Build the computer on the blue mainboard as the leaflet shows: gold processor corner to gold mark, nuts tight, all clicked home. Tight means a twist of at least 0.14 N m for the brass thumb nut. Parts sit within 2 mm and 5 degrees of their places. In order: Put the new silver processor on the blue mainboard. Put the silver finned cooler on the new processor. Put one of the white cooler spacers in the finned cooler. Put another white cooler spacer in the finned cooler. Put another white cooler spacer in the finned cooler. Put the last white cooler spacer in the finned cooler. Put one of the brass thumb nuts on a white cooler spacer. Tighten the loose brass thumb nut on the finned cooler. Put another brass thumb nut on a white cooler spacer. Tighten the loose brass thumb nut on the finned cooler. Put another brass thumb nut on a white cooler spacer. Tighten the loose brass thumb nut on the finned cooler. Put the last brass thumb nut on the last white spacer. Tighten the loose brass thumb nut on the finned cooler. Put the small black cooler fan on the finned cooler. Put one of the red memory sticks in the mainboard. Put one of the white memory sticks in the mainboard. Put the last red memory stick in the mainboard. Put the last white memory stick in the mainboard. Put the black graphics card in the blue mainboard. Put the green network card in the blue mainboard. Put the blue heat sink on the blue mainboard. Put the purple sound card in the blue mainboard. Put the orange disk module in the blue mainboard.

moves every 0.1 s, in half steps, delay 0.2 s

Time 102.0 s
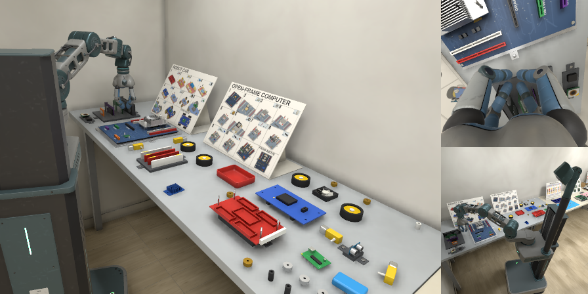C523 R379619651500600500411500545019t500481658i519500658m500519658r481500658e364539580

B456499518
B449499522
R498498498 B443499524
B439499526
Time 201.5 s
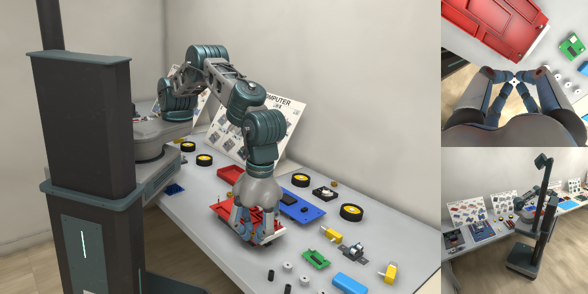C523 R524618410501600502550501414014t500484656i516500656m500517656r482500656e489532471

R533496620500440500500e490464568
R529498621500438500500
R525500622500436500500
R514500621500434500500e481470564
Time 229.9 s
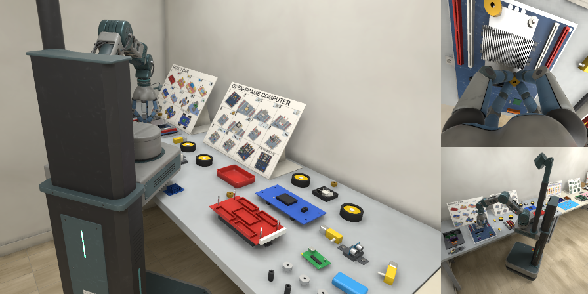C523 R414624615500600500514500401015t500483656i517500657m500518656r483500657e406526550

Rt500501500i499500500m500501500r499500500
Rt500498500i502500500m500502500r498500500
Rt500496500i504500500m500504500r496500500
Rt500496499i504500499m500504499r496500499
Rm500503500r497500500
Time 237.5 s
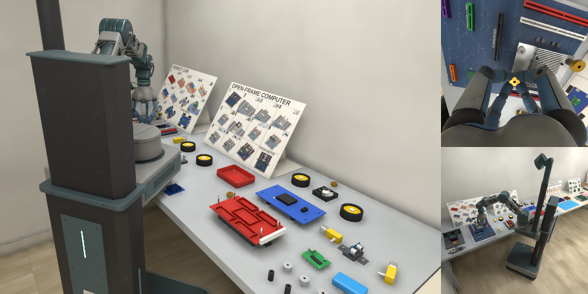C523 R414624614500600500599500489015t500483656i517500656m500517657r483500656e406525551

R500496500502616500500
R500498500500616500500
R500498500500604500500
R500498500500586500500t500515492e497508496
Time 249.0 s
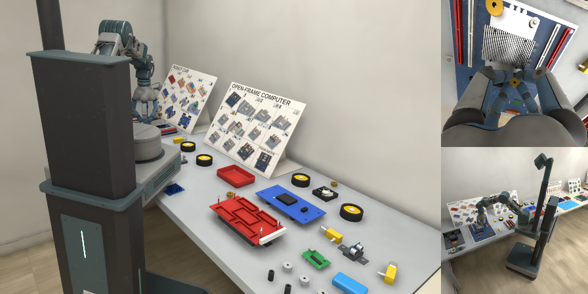C523 R414624615500600500515500401019t500482657i518500657m500520657r480500657e406526551

R514456496500496500500t500498500i503500500r499500500
R531450489500488500500t500498501i503500500m500502500r499500501
R560464481500478500500t500498501i503500501m500502501r499500501
R586486469500466500500t500498501e533488477
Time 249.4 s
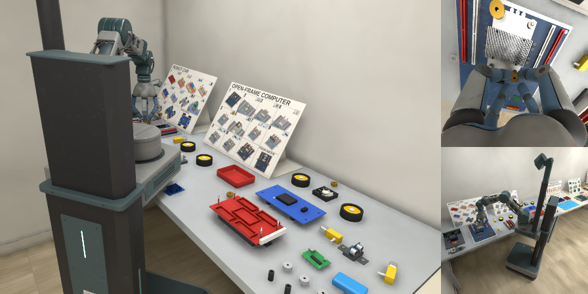C523 R416617614500600501518501402025t500478656i522500657m500522656r477500657e407522548

R608498453500458500500
R618500437500452500500r499500500
R618502425500448498500
R613502418500448498500
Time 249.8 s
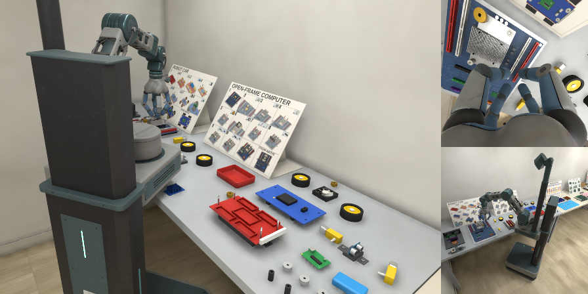C523 R435614606499600501543501410029t500476657i524500657m500524657r476500657e416519542

R606500411500448498500
R603502405498450498500e534490458
R598502402498450498500e532494459
R593502397498450498500e532494461
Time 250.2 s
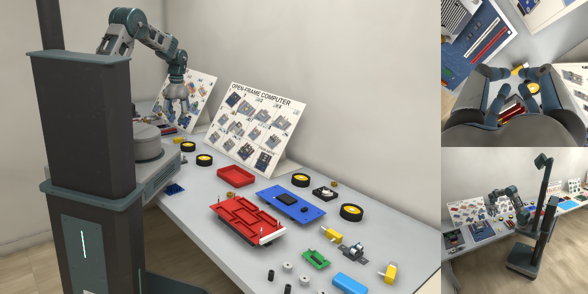C523 R459614588500600502574501433029t500476657i524500657m500524657r476500657e424515533

R593502395500450498500e535494462
R593502395500450498500e536492470
R591502393498450498500e538486484
R591500395498450498500e543484493
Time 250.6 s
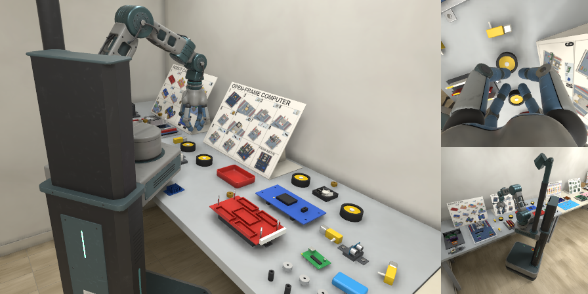C523 R479614565500600502593500464029t500476657i524500657m500524657r476500657e431513524

R591502395498450498500e550488496
R593502395498450498500e561494499
R596502398498450498500e568504496
R598502402500450498500e578510492
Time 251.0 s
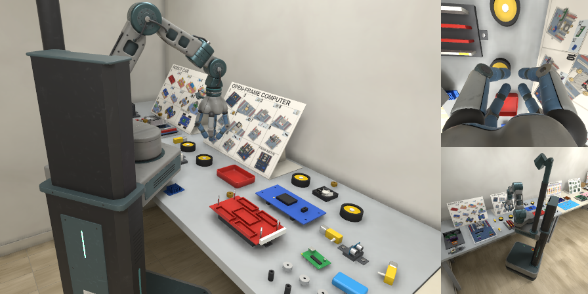C523 R499615542501600501600499501029t500476657i524500657m500524657r475500657e442510523

R601502404500448498500e583520485
R605502409498448498500
R611502416498448498500
R618502425498448498500
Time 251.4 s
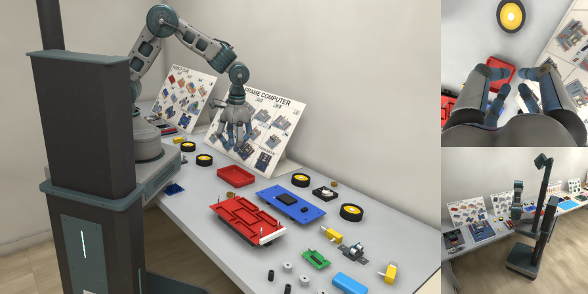C523 R517615523501600502594499533029t500476657i524500657m500524657r475500657e455513521

R624502437500448498500
R627504446499448496500
R631506460499450496500
R637506473499452496500e613568483
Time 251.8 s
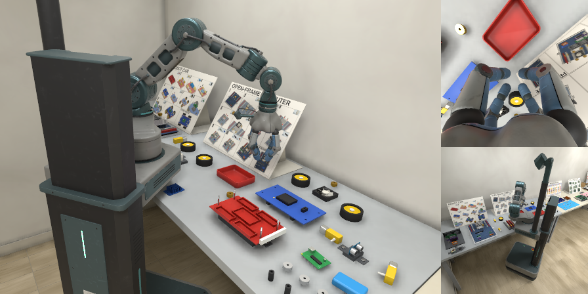C523 R546616505500600502571499570029t500476657i524500657m500524657r475500657e483524515

R642506486499452496500e615570486
R639508499499452496500
R635510510499458496500
R624506517499464496500
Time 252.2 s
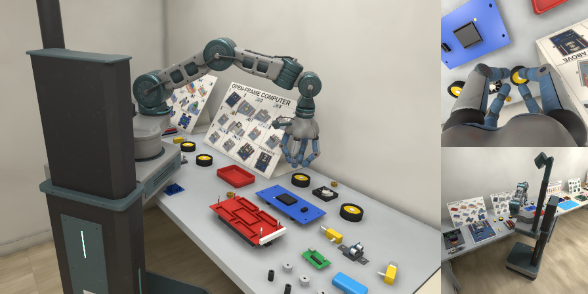C523 R575617499501600502542498591029t500476657i524500657m500524657r475500657e509539512

R596504520499472496500
R569504518499480496500
R543502514502488498500
R524500511502494498500
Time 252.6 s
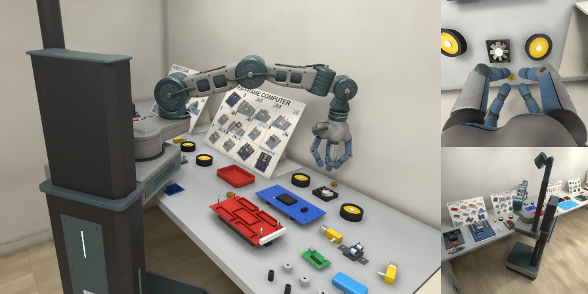C523 R599618502501600501518499598029t500476657i524500657m500524657r475500657e528548509

hold
hold
R500500502
hold
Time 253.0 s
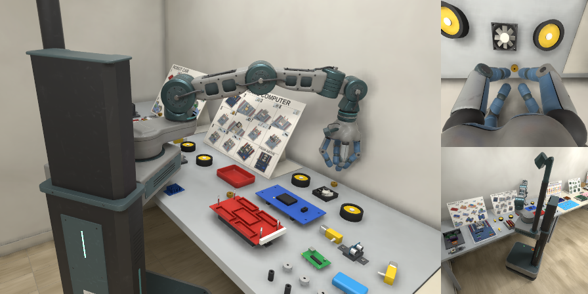C523 R603618503501600502514498599029t500476657i524500657m500524657r475500657e530549508

hold
hold
hold
hold
hold
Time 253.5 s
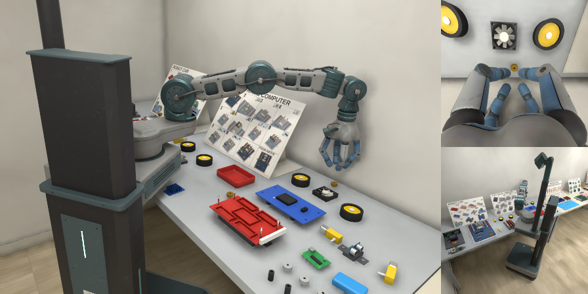C523 R603618503502600502514498599029t500476657i524500657m500524657r475500657e530549508

R500500502
hold
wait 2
R500510500t500497500i503500500m500503500r497500500
R500524500500498500500
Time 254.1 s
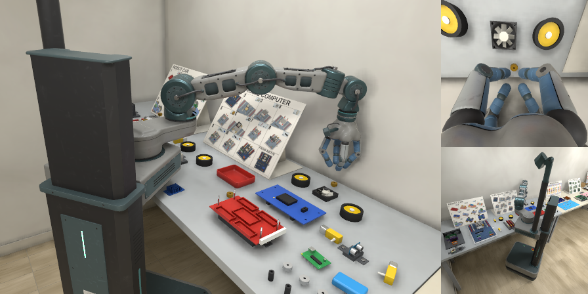C523 R604618504502600502514498599029t500476657i524500657m500524657r475500657e531549508

R502546502t500497500i503500500m500503500
R505562503
R505564503
R502556500
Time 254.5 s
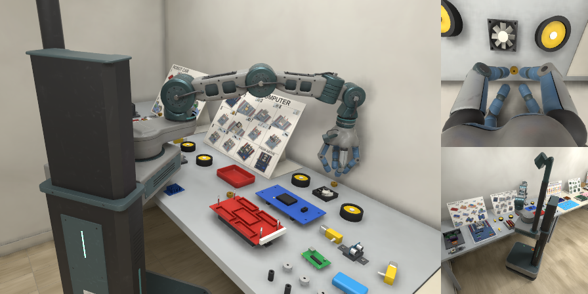C523 R604626504502600502513498599035t500473657i527500657m500527657r473500657e531551508

R500538500500500498500
R500522500
R500508500
hold
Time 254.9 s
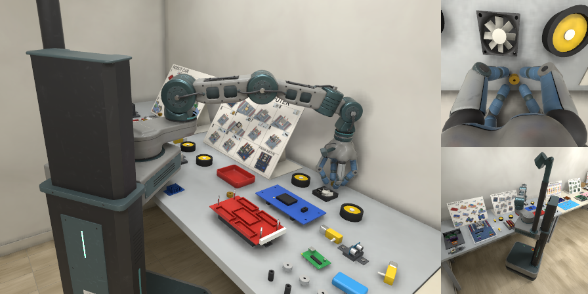C523 R604636504502600502513498599036t500473657i527500658m500527657r473500657e532557508

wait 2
Rt500505500i495500500m500495500r505500500
hold
Rt500505500i495500500m500495500r505500500
Rt500505500i495500500m500495500r505500500
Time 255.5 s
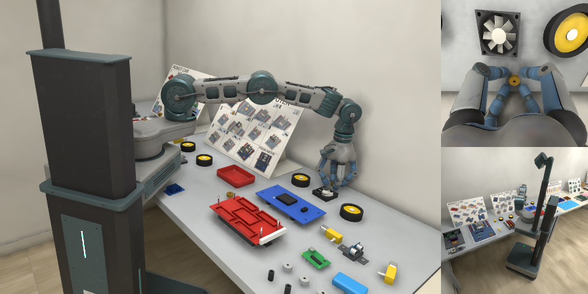C523 R604637504502600502513498599032t500475657i526500658m500526657r474500657e532557508

Rt500505500i495500500m500495500r505500500
Rt500505500i495500500m500495500r505500500
Rt500505500i495500500m500495500r505500500
Rt500501500i495500500m500499500r503500500
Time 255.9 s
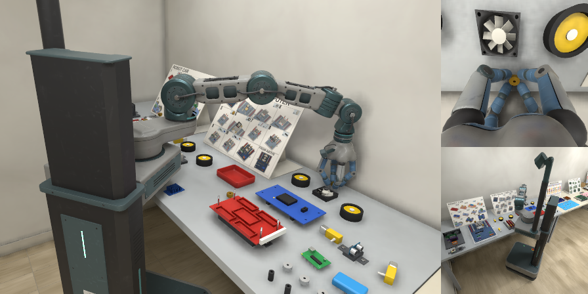C523 R604637504502600502513498599020t500481657i520500658m500520658r480500658e532557508

Rt500504498i494500497m500494497r506500497
Rt500510494i485500491m500484491r516500491
Rt500516491i477500486m500476486r524500486
hold
R500492500
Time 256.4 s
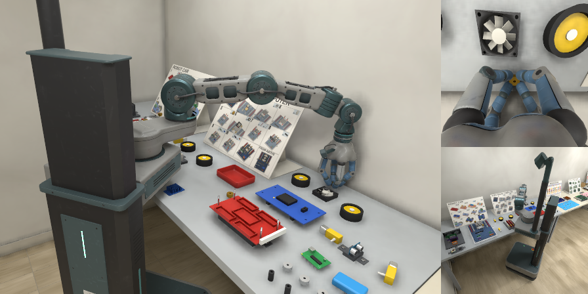C523 R604637504502600502513498599015t500483657i517500657m500517657r483500657e532557508

R500480500i478500487
R498458500i477500486m500477486r523500486e494484501
R496434499e490476502
R479432495500494500500t500515492i476500486m500476486r524500486e476462504
